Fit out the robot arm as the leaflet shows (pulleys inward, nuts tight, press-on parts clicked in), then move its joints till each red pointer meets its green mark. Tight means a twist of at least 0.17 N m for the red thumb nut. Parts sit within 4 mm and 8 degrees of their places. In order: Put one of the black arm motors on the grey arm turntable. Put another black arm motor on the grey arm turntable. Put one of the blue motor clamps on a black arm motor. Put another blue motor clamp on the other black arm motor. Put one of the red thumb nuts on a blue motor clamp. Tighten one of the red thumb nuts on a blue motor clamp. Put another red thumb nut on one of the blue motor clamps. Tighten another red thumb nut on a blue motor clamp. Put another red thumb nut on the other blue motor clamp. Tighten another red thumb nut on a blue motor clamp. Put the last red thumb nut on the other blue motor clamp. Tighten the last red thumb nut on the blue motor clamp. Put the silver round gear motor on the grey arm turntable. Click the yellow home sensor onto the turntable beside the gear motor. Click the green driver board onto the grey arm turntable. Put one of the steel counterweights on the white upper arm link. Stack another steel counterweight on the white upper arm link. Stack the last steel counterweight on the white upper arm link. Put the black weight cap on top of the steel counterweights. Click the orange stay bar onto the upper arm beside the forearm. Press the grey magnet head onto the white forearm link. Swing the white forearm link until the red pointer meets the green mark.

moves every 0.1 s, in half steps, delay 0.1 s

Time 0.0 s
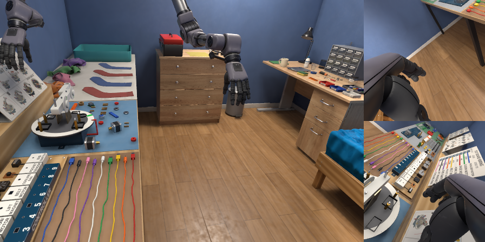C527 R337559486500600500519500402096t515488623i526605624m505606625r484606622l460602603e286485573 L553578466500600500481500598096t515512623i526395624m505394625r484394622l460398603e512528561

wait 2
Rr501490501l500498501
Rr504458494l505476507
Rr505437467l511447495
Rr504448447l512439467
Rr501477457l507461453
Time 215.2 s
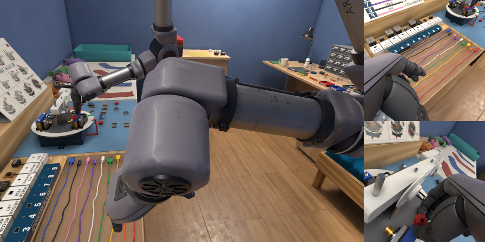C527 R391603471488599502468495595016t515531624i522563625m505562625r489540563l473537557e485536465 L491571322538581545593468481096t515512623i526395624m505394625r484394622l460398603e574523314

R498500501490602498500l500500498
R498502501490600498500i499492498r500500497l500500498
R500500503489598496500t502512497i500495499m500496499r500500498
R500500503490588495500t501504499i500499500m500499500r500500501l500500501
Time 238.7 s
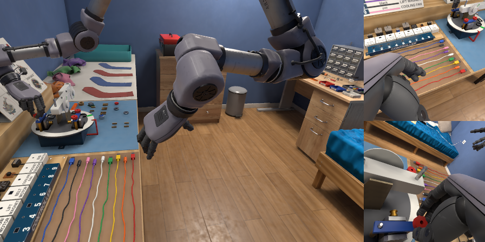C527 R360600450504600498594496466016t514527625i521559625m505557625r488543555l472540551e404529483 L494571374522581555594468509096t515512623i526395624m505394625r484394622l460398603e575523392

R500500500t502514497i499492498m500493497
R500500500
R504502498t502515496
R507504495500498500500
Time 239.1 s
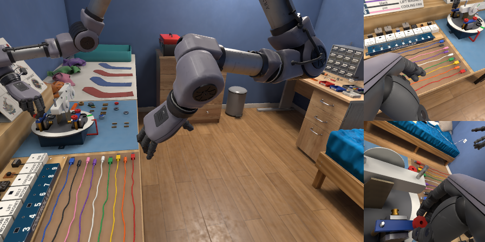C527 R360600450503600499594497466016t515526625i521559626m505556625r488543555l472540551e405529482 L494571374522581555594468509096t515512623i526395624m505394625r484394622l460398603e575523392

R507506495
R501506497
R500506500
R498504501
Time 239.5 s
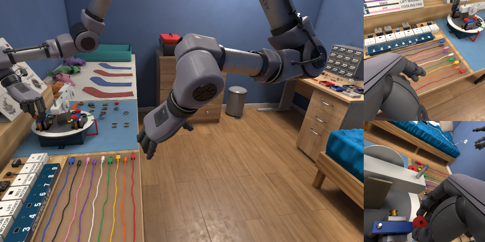C527 R361602449503600499594496467016t515526625i521559626m505556625r488543555l472540551e405530481 L494571374522581555594468509096t515512623i526395624m505394625r484394622l460398603e575523392

Rt501516496m500492496
Rt501517495i499490496m500491495
Rt501519495m500490495
Ri499489496
R499502503500502500500t502522493i499488495m500489494
R498504501500512500500t503527491i499486494m500487493
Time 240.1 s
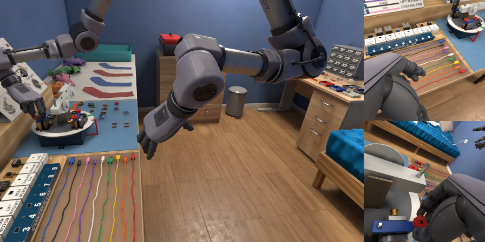C527 R361602449503600499594496467016t515527625i521559626m505556625r488543555l472540551e405530481 L494571374522581555594468509096t515512623i526395624m505394625r484394622l460398603e575523392

R498504501500526500500i499485494
R498506501500548500500t503527491
R498506501500572500500
R498506501500590500500
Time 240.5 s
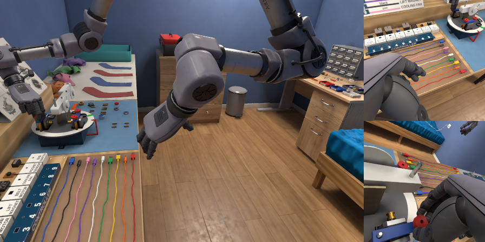C527 R361602449503600499582496442015t514528624i521559625m505556625r488543555l472540551e407530487 L494571374522581555594468509096t515512623i526395624m505394625r484394622l460398603e575523392

R498506501499606498500
R497506499501612497500
R496506500503614497500
R496506502503612497500
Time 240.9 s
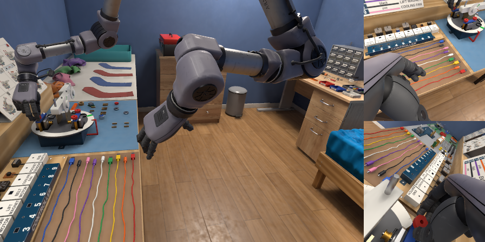C527 R360602448504600498516498401015t514527625i521559625m505556624r488543555l472540551e417530508 L494571374522581555594468509096t515512623i526395624m505394625r484394622l460398603e575523391

R498506501505614496500
R498506501507612497500
R498506501509610496500
R498506501511610500500
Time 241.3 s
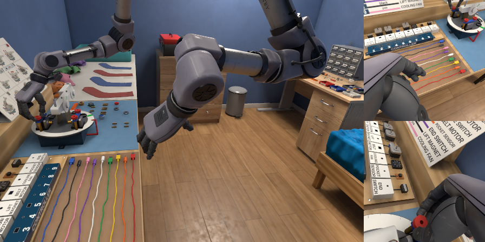C527 R359602449507600499437503422015t514527625i521558625m505555624r488543555l472540551e434533513 L494571374522581555594468509096t515512623i526395624m505394625r484394622l460398603e575523392

R499506503512612503500
R501504502512614503500
R501504502512612503500
R501506502513610505500t504529490i499487495
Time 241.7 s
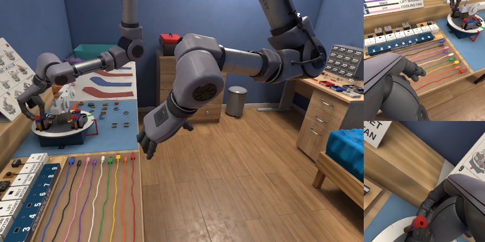C527 R359603449507600501400507495015t514526625i521557625m505555624r488543555l472540551e448540496 L494571374522581555594468509096t515512623i526395624m505394625r484394622l460398603e575523392

R503504501515612504500
R503504501514612503500
R503504501514616503500
R503504501512612502500
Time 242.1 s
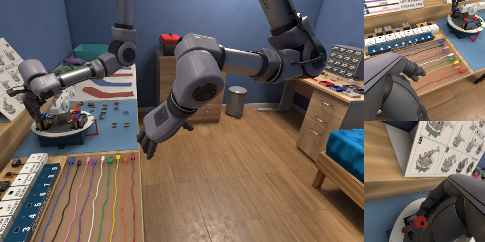C527 R359603450507600504431502572015t512526625i521557625m505555624r488543555l472540551e444541475 L494571374522581554594468509096t515512623i526395624m505394625r484394622l460398603e575523392

R502504499512608502500t505524493i499490497m500490495
R502502499512598502500t502509498i500496499m500496498
R502502499511582500500t501499500i500500499m500499500
R502502499506552499500i500500499m500499499
